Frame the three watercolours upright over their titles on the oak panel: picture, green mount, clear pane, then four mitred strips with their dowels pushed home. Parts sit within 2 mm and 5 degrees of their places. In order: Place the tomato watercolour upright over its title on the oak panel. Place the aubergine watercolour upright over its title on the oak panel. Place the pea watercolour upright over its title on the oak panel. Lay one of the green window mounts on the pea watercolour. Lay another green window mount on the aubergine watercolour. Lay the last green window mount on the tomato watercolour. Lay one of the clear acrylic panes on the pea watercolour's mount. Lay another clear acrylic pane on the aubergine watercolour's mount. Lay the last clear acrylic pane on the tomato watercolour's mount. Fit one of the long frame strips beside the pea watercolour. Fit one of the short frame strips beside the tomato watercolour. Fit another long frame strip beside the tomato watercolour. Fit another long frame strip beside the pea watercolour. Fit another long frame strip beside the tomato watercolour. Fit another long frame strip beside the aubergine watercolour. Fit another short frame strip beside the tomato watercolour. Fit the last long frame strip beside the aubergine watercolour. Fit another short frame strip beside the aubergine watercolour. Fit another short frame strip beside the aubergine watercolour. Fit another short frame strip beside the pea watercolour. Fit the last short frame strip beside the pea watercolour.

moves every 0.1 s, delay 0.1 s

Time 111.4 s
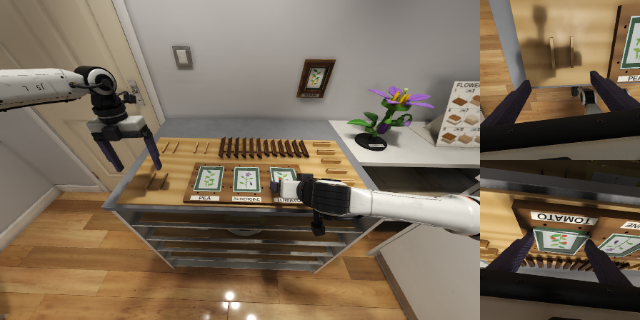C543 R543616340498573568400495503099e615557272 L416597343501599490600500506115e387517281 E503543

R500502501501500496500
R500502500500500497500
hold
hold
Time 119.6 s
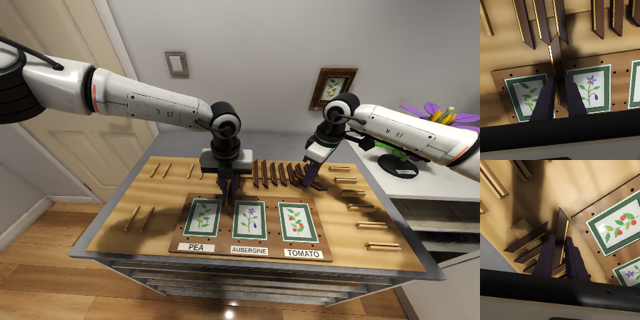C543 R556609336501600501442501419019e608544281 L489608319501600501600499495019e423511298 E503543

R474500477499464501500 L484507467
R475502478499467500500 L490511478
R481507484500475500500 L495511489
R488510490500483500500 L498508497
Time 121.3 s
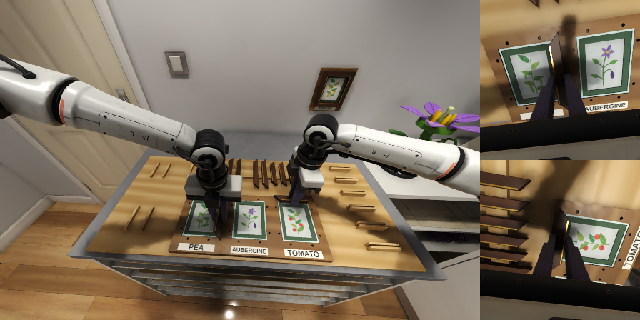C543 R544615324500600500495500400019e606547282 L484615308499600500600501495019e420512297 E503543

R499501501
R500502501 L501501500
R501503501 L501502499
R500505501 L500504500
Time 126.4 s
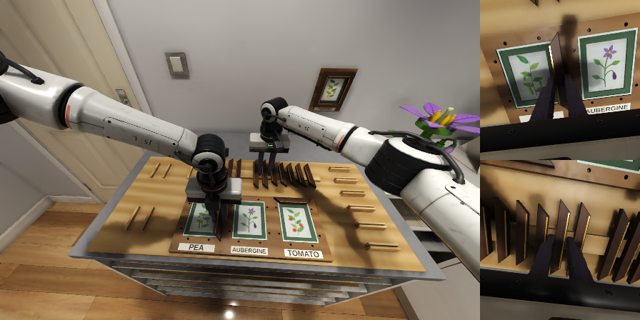C543 R524619357499600500400499505025e570548297 L484618308499600500600501495019e420514298 E503543

hold
hold
hold
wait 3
R500495500
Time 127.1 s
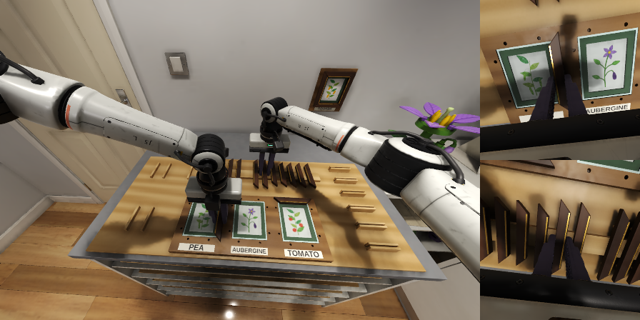C543 R524619357500600500400500505019e569548297 L484618308499600500600501495019e420514298 E503543

R501490499 L500502500500500500510
R503483496 L500502500500500500506
R506479491
R513483480 L500498500
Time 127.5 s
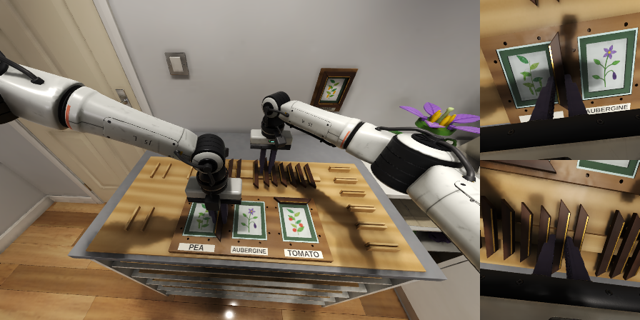C543 R526612355500600501400500505019e574545297 L485618308500600500600500495019e420514298 E503543

R521490470 L500492501
R526495462 L502483503
R528498457 L503478508
R529499456 L505481521
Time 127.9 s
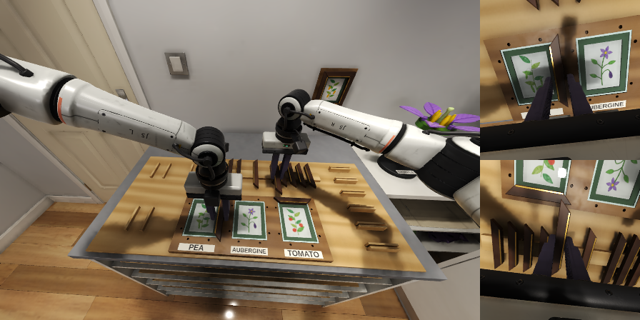C543 R536609340500600502400500505019e593545290 L485611310500600500600500495025e419511297 E503543

R529499456 L508488532
R529500456 L511494541
R529500457 L513498547
R528501459 L513499550
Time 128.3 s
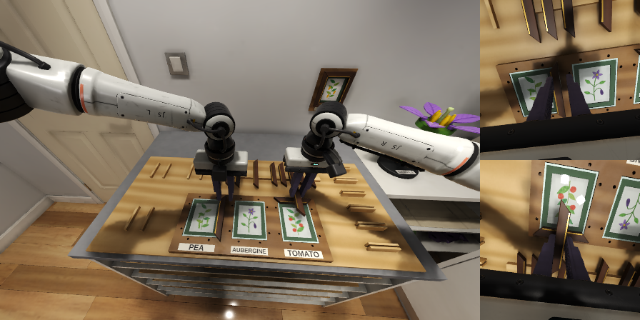C543 R549608321500600501400499505019e611546278 L490608327499600500600501495025e425514299 E503543

R526503462 L513499550
R519507471 L513499549
R512510481 L513500548
R506511491 L511503542
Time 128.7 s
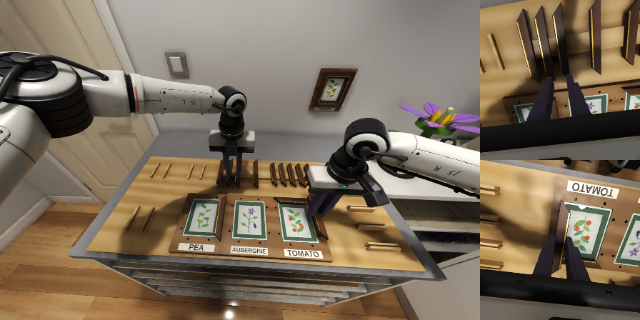C543 R557611308500600501400500505019e621546268 L495607349499600499600500495025e439523303 E503543

R502509498 L508505533
L505506521
L503505510
L501503504
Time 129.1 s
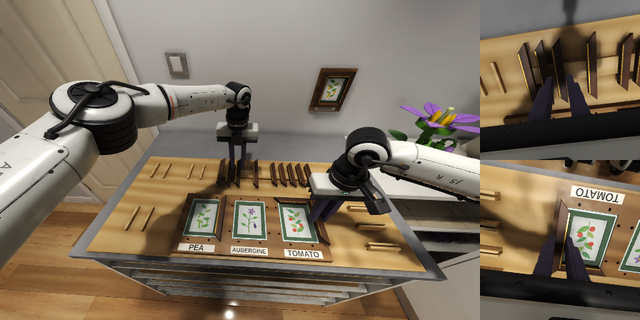C543 R558613307500600500400500505019e621547267 L498609358500600499600500495025e449529303 E503543

hold
hold
hold
R500504500500501499500 L499504500
R500507500 L499509500500500499500
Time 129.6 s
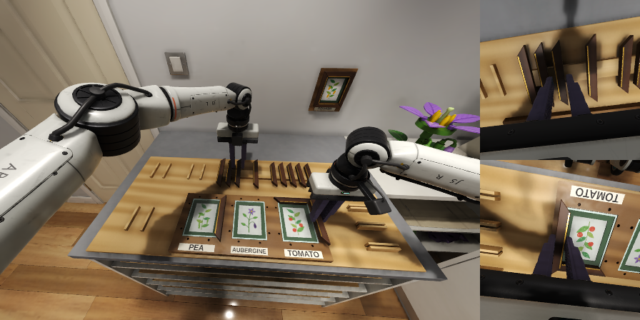C543 R558613307500600500400500505019e621548267 L498610359499600500600501495025e449530303 E503543

R499507500 L500514499
R498504500 L500515499
R498503500 L500514499
R499502500 L501510500
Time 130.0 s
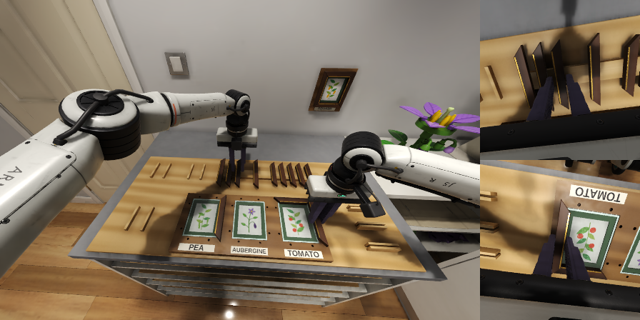C543 R557616307501600500400501506019e621549268 L498616358500600500600500495025e449533303 E503543

R500502500 L500507501
R501502500 L500505500500500500483
hold
R500502499
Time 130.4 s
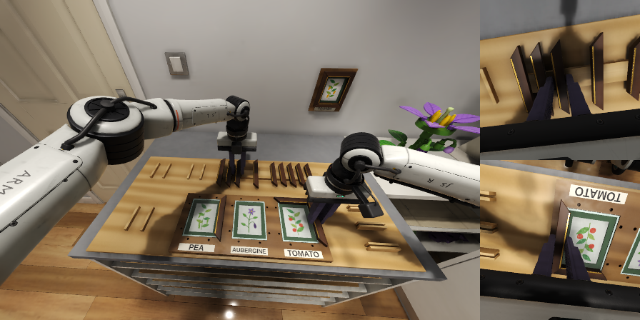C543 R557616307501600500400501506019e621549267 L498619358500600500600500495023e450534303 E503543

R500504499 L500500500
R500506500
R500505500
hold
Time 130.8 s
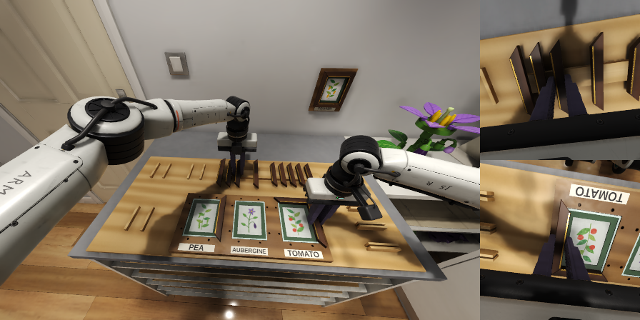C543 R557618307501600500400501506019e621549267 L498619359500600500600500495019e450534303 E503543

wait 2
L500499500
L500494500
L500488500500501500500
L498482498500505500500
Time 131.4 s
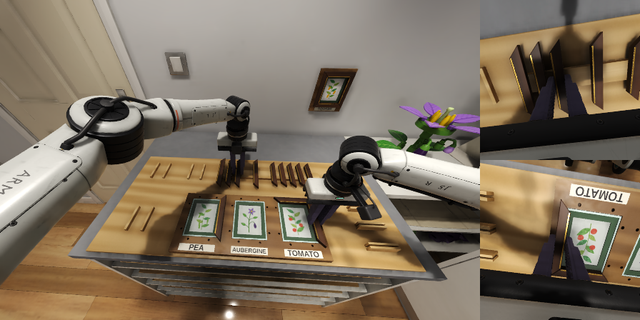C543 R557618307501600500400501506019e621549268 L498617358500600500600500495019e449533303 E503543

L495479495500510500500
L491484491500520500500
R500502500500500500510 L487492486500529500500e475485499
R500502500500500500506 L484497482500535500500
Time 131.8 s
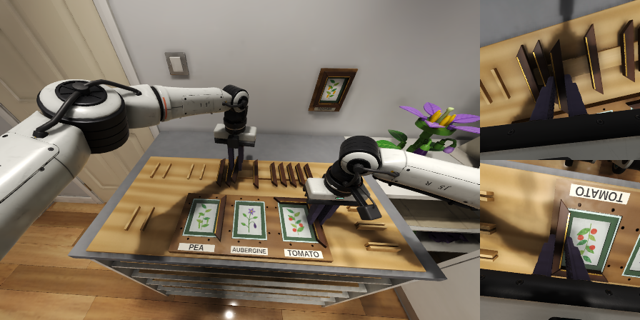C543 R557618307501600500400501506019e621549268 L495610355500600501596500471019e441526303 E503543

L483499480499538500500
R500496500 L483499480499539500500
R499489500 L483500480499539501500
R497482503 L483500480500538501500
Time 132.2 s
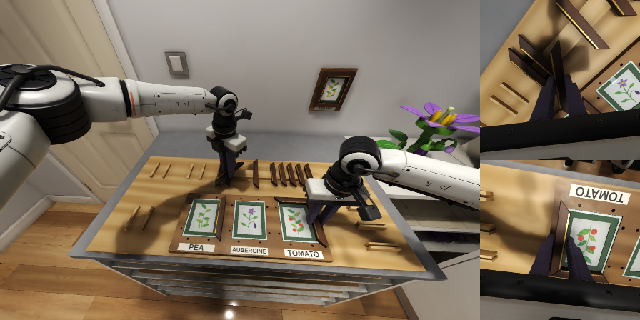C543 R557617307501600500400501506025e621549267 L487609347501600501564500423019e428523302 E503543

R494478508e495489509 L483500480500538500500
R486481518 L482499480499539500500
R477488527 L482500480499539501500
R471495535 L483500481499539501500e478497492
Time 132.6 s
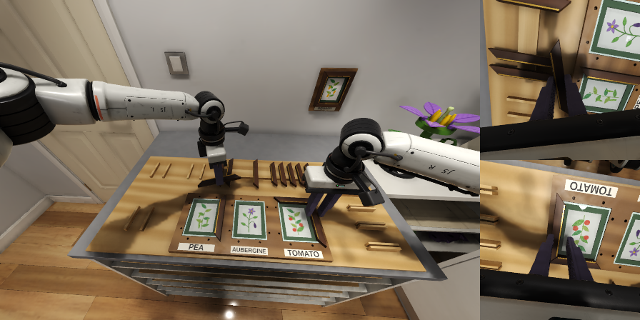C543 R552608313500600500400500506025e615545275 L480608338500600501510501401019e416522299 E503543

R468498539 L483500480499539500500e477497491
R467499540 L482500480499539500500e478499491
R467499540 L482500481500539500500e478500490
R467500541 L483500480500539501500
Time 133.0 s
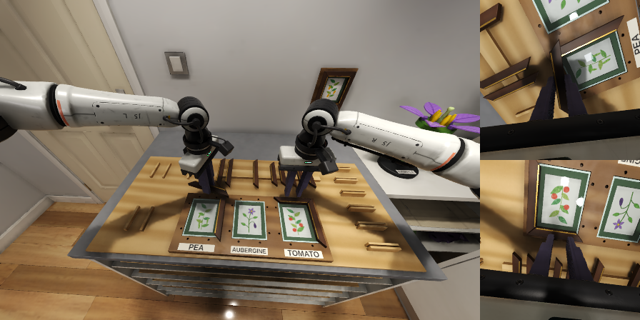C543 R538607330501600499400501506025e597545288 L472608329500600500452501412019e406521295 E503543

R467500541 L483500480500539501500
R467500541 L483500480499539500500
R468500540 L483500480499538500500
R472502535 L483501481499538500500e482500488
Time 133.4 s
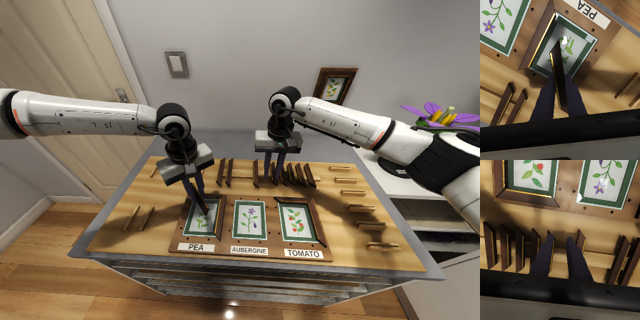C543 R524607347501600499400501506025e575543297 L464608320500600500411501454019e396523290 E503543

R479504528 L484502482500536501500
R488506517 L488506486500527501500
R494506509 L492510490500518500500
L496510495499510500500
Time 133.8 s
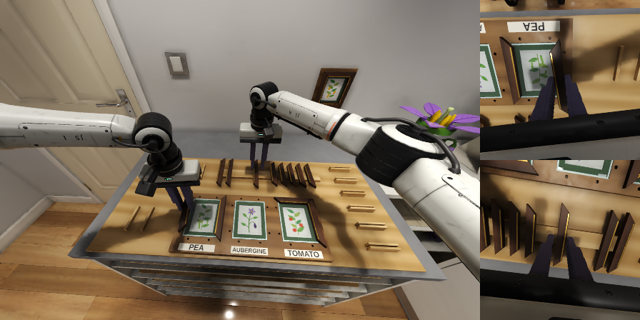C543 R516609357501600500400501506025e561543298 L458611313500600500400500500019e391524286 E503543

L499509499
R501501500
hold
L500500500501500500500
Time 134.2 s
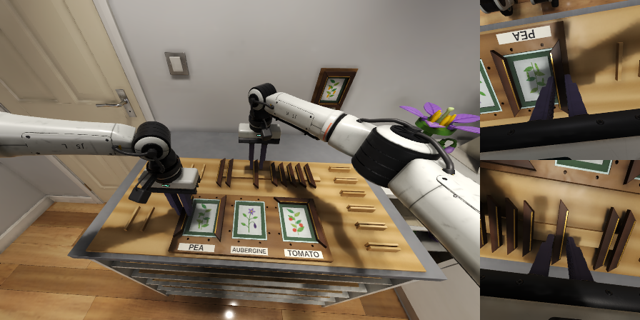C543 R516610358501600500400501506025e562543298 L458614313500600499400500505019e391525286 E503543

hold
hold
R500504500 L499504500
R500509500499500501500 L499507501
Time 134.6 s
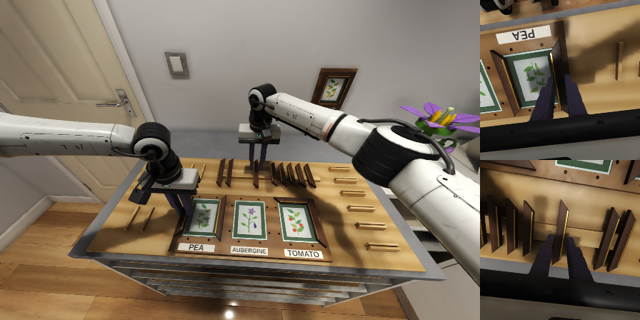C543 R516610358501600501400501506025e562543298 L458614313500600500400500506019e390526286 E503543

R500514501 L500506501
R499515501 L501504500
R500513500 L500502499
R500510500 L499501499
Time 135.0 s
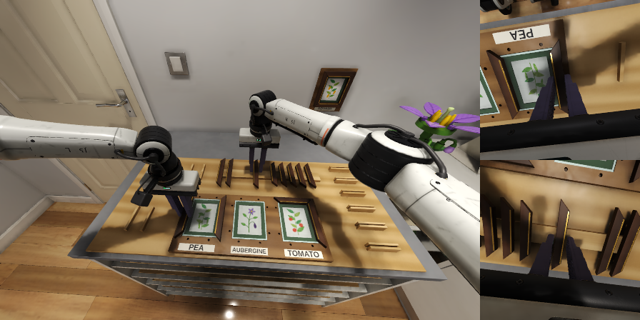C543 R516616358500600499400500506025e561546298 L458616313500600500400500505019e391527286 E503543

R500507500 L499501500
R499504500500500500483 L499502501
R499502500 L500504501
L500506500
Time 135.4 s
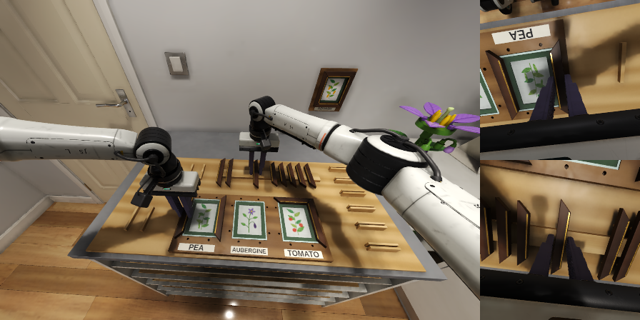C543 R515619358500600499400500506025e560547298 L457617313500600500400500505019e391527286 E503543

hold
hold
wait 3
R500499500
R500495500
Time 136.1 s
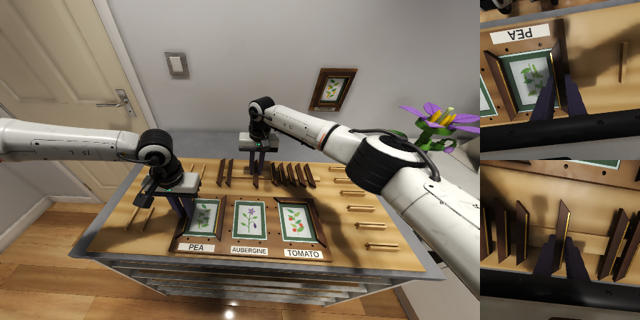C543 R515618358500600500400500506019e560547298 L457618313500600500400500505019e391527287 E503543

R500488500500499500500
R501482498500495500500
R502479495500489500500
R503484489500480500500
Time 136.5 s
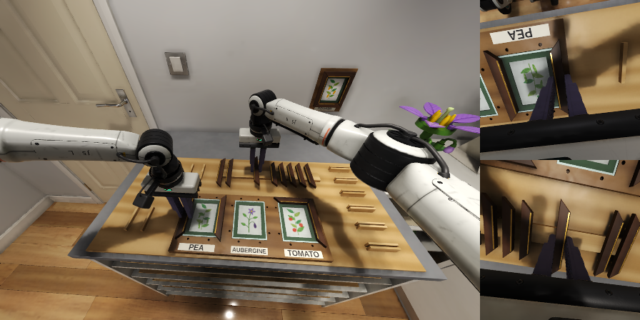C543 R516611357500600500400500497019e563544298 L458618313500600500400500505019e391527287 E503543

R504491484500471500500
R506497481499465500500
R507499479499462500500
R506500478499461500500
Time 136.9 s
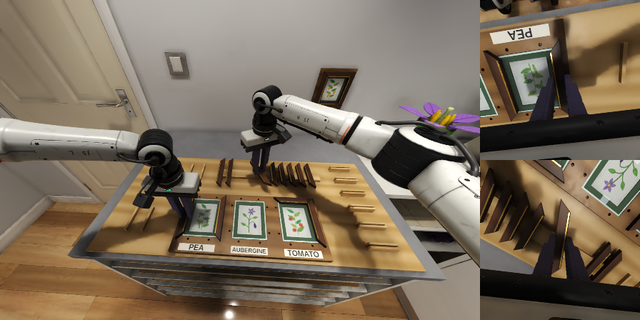C543 R518609349500600500414500449019e573543297 L457618313500600500400500505019e391527287 E503543

R506500479500461500500 L500502500500500500510
R506500479500461500500 L500502500500500500506
R506500479499462500500
R506500479499462500500 L500497500
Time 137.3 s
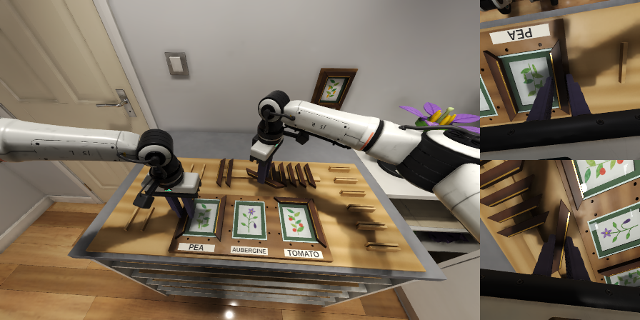C543 R521609339500600501458500409019e582544295 L457618313500600500400500505025e391527287 E503543

R506499479499461500500 L500489500
R506499479499461500500 L503481503
R506499479500461500500 L507478510
R506500479500461500500 L514482521e516490510
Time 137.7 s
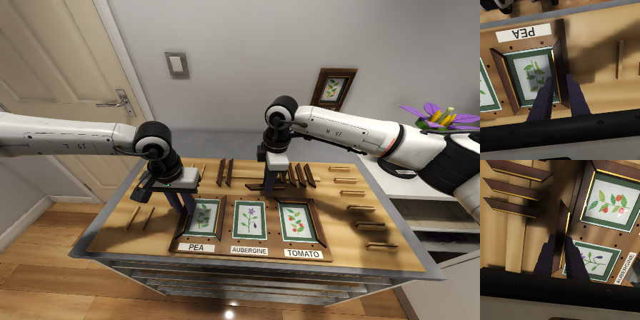C543 R523608330500600500516501401019e589543292 L459611315500600500400500505025e392525287 E503543

R506500479500461499500 L521489531e526493517
R507499479499461499500 L526495539e533499521
R506499479499461500500 L529499542e538503522
R506500479499462500500 L530500544e540505520
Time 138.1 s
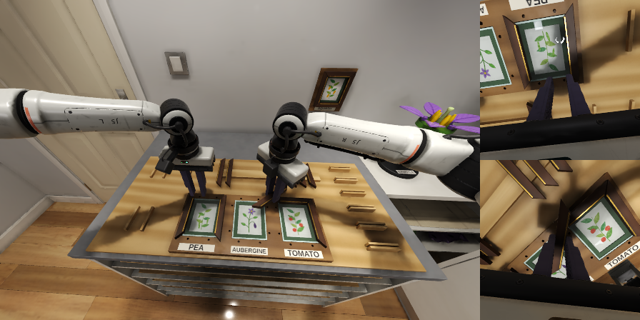C543 R526608320500600500569500428019e595543290 L470608331500600500400500505025e406523295 E503543

R506500479500462500500 L531499544e543506518
R506500480500462500500 L530499545
R506502481499464500500 L529500544
R504506485499472499500 L525502538
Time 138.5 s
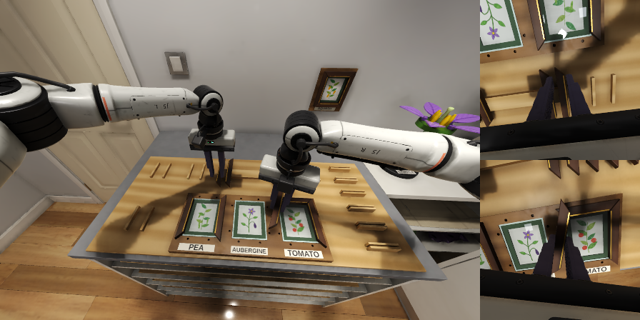C543 R529608311500600500597500477019e600543287 L483607350500600499400500505025e427527302 E503543

R503510490500482499500 L520505531
R501510495500491500500 L512506520
R500508498 L506506510
R500505500
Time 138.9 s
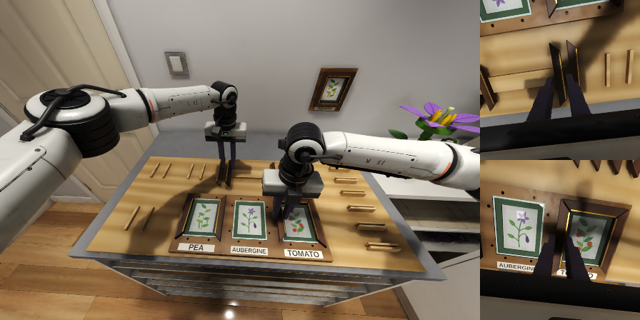C543 R529612308500600500600500494019e601545286 L489609359500600499400500505025e439532304 E503543

hold
hold
hold
R500503500 L499505501
R500506500 L499510501
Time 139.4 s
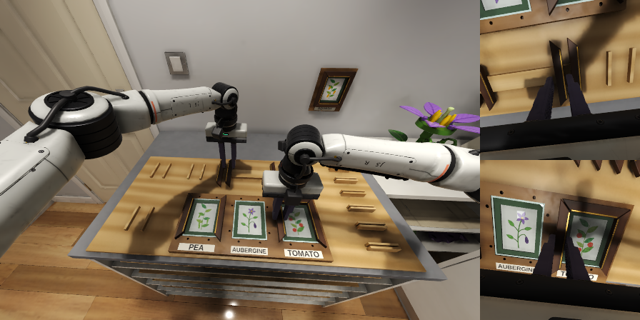C543 R530613309500600500600500494019e601545286 L489610359500600500400500505025e439532304 E503543

R501506500 L500514500
R502504500 L501515500
R502503500 L500513500
R501503500 L500510500
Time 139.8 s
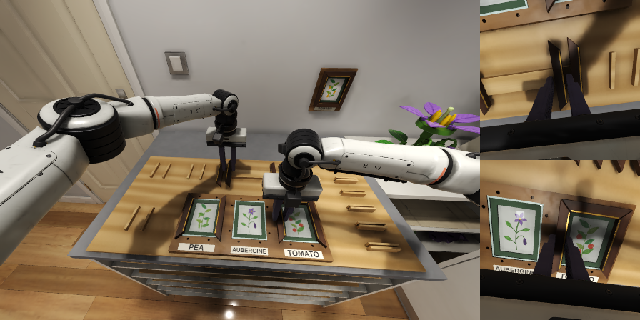C543 R530615309500600500600500494019e602546286 L489616359500600500400500505025e440535304 E503543

R500502499 L500508500
R499502499 L500505500500500500483
R499502500 L500502501
R499502501
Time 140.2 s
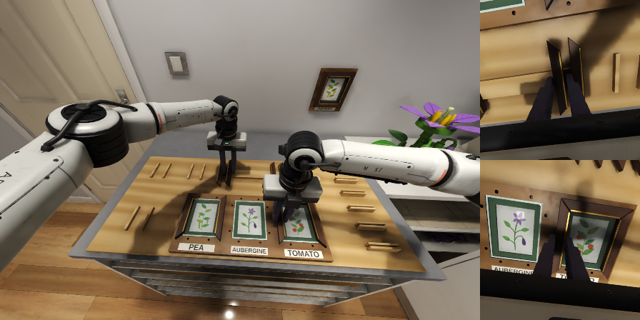C543 R530616308500600500600500494019e601546286 L489619359500600500400500505025e440537304 E503543

R500503501
R500505500
R500504500
L500500500
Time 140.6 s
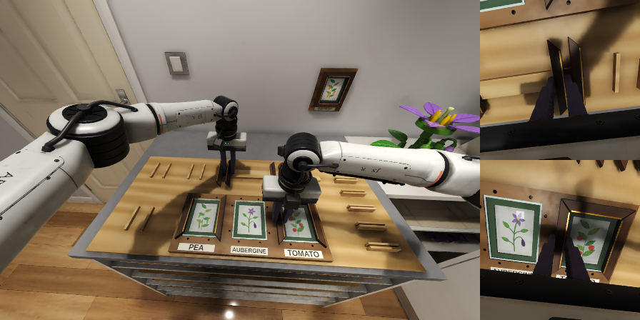C543 R530617309500600500600500494019e602547286 L489619360500600500400500505019e440537304 E503543

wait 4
R500502500500500500510
R500502500500500500506
hold
hold
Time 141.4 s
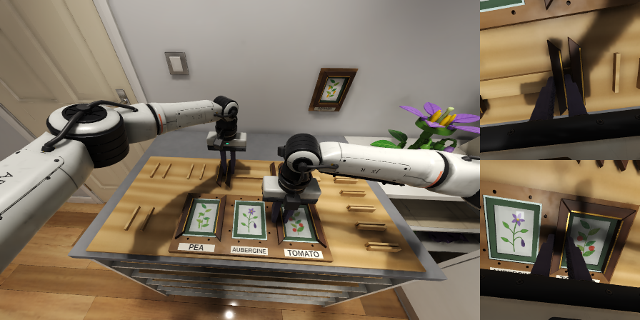C543 R530618309500600500600500494029e601547285 L489619359500600500400500505019e440537304 E503543

R500497500
R500491500
R502484502
R506478507
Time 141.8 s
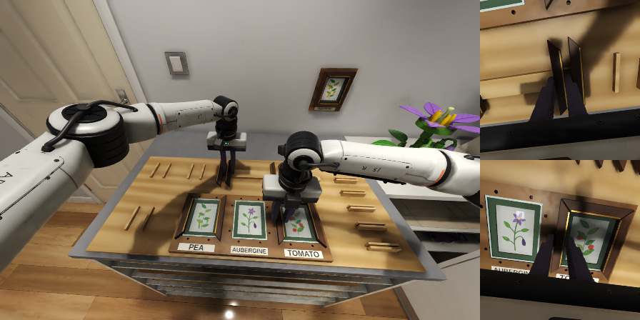C543 R530614309500600500600500494025e602546286 L489619359500600500400500505019e440537304 E503543

R513479516 L500498500
R522487527 L500493500
R529494535 L502486498
R533498540 L504481494
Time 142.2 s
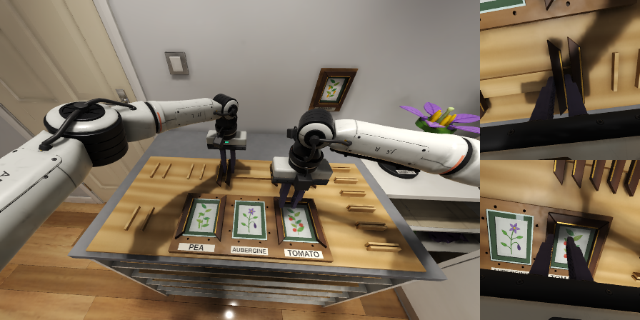C543 R539608320500600500600500494025e605542284 L489616359500600500400500505019e440535304 E503543

R535499542 L509482485
R535499543 L516487474
R534499543 L522493465
R534499544 L525497460
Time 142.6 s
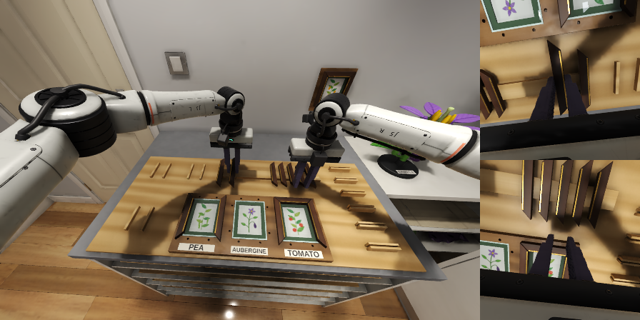C543 R555607338500600499600500494025e606542283 L496610349500600501400500505019e437530304 E503543

R532500541 L527499457e501489498
R528503535 L527499457
R520505525 L527500457
R511506514 L528500457
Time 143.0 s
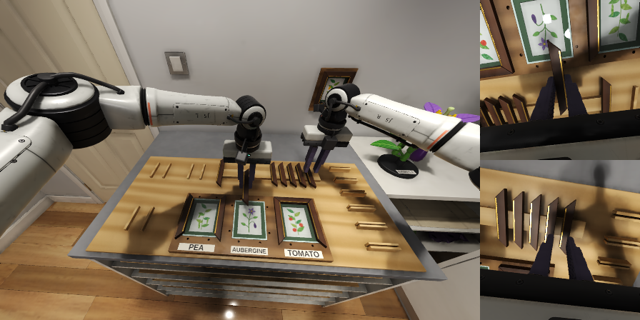C543 R567608353500600499600500494025e601541286 L508609330500600501400500505019e439525303 E503543

R504504506 L527500458
L525501460
L521504468
L514509478
